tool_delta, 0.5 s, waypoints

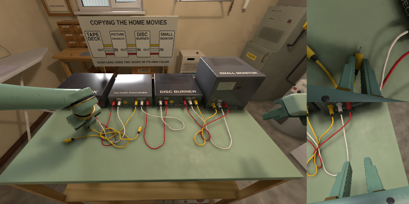R 378 280 249, 1 89 45, 100 -1 0, 22. L -303 428 332, -37 90 24, 56 1 83, 11. Base. Head 0 41. Camera 453, 0 66 75, 100 0 0

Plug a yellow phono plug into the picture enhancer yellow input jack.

R500500500 L508542441487500526489 B500500500
